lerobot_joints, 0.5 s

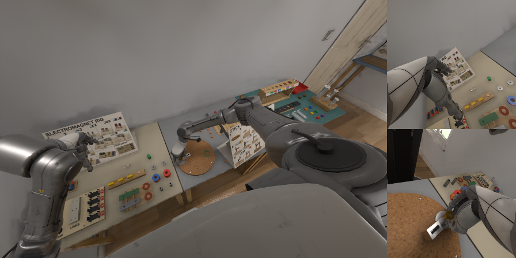R joints 53 38 -88 87 102 -44 -75, 498 -105 58, 0 -1 -100, -45 89 -1, 19, tips 16 34 133, 26 69 134, 6 68 134, -11 45 61. L joints 19 30 -20 144 19 -115 43, 497 234 392, 0 0 -100, -100 0 0, 104, tips 9 10 133, 25 -112 135, 6 -113 135, -11 -113 131. Torso joints 939. Base. Head -24 52. Camera 125 -31 850, 56 -25 -79, -41 -91 0
{"right_j1.pos": 52.6, "right_j2.pos": 37.8, "right_j3.pos": -87.7, "right_j4.pos": 86.7, "right_j5.pos": 102.4, "right_j6.pos": -44.4, "right_j7.pos": -75.4, "right_grip.pos": 18, "right_thumb_x.pos": 15.9, "right_thumb_y.pos": 33.6, "right_thumb_z.pos": 132.9, "right_index_x.pos": 25.6, "right_index_y.pos": 69.4, "right_index_z.pos": 134.3, "right_middle_x.pos": 6.4, "right_middle_y.pos": 68.4, "right_middle_z.pos": 133.8, "right_ring_x.pos": -10.7, "right_ring_y.pos": 45.2, "right_ring_z.pos": 61.2, "left_j1.pos": 19.5, "left_j2.pos": 29.6, "left_j3.pos": -20.4, "left_j4.pos": 144.1, "left_j5.pos": 18.9, "left_j6.pos": -115.1, "left_j7.pos": 43.3, "left_grip.pos": 100, "left_thumb_x.pos": 8.8, "left_thumb_y.pos": 10.0, "left_thumb_z.pos": 133.1, "left_index_x.pos": 24.9, "left_index_y.pos": -112.4, "left_index_z.pos": 134.9, "left_middle_x.pos": 6.5, "left_middle_y.pos": -112.6, "left_middle_z.pos": 135.3, "left_ring_x.pos": -11.3, "left_ring_y.pos": -113.3, "left_ring_z.pos": 131.3, "t1.pos": 938.5, "forward.pos": 0.0, "left.pos": 0.0, "turn_left.pos": 0.0, "pan.pos": -24.1, "tilt.pos": 52.0}

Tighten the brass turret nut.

{"right_j1.pos": 51.7, "right_j2.pos": 41.4, "right_j3.pos": -90.9, "right_j4.pos": 92.7, "right_j5.pos": 94.1, "right_j6.pos": -31.5, "right_j7.pos": -56.6, "right_grip.pos": 4, "right_thumb_x.pos": 17.9, "right_thumb_y.pos": 64.7, "right_thumb_z.pos": 119.9, "right_index_x.pos": 23.0, "right_index_y.pos": 55.8, "right_index_z.pos": 129.9, "right_middle_x.pos": 6.1, "right_middle_y.pos": 55.8, "right_middle_z.pos": 128.5, "right_ring_x.pos": -10.7, "right_ring_y.pos": 46.3, "right_ring_z.pos": 60.7, "left_j1.pos": 19.5, "left_j2.pos": 29.6, "left_j3.pos": -20.4, "left_j4.pos": 144.0, "left_j5.pos": 18.9, "left_j6.pos": -115.1, "left_j7.pos": 43.2, "left_grip.pos": 100, "left_thumb_x.pos": 8.8, "left_thumb_y.pos": 10.0, "left_thumb_z.pos": 133.1, "left_index_x.pos": 24.9, "left_index_y.pos": -112.4, "left_index_z.pos": 134.9, "left_middle_x.pos": 6.5, "left_middle_y.pos": -112.6, "left_middle_z.pos": 135.3, "left_ring_x.pos": -11.3, "left_ring_y.pos": -113.3, "left_ring_z.pos": 131.3, "t1.pos": 938.5, "forward.pos": 0.0, "left.pos": -0.1, "turn_left.pos": 0.0, "pan.pos": -24.1, "tilt.pos": 52.0}
